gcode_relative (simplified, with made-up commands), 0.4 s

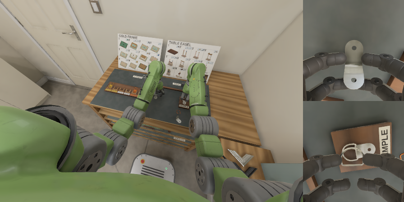R 604 -111 882, 0 0 -100, -99 14 0, 25, tips 18 -22 131, 18 19 131, -18 12 128, -18 -12 128. L 577 107 876, 0 1 -100, -24 97 1, 18, tips 18 17 131, 18 -17 131, -18 -10 128, -18 9 128. Base. Camera 104 18 1505, 54 14 -83, 25 -97 0

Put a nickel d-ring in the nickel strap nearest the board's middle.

T1 G91 G1 X-5.5 Y-24.9 Z0.8 A-0.2 B0.0 C-8.3 S10.2
T2 G91 G1 X-14.1 Y-35.5 Z-0.8 A0.0 B0.0 C-35.9 S2.6
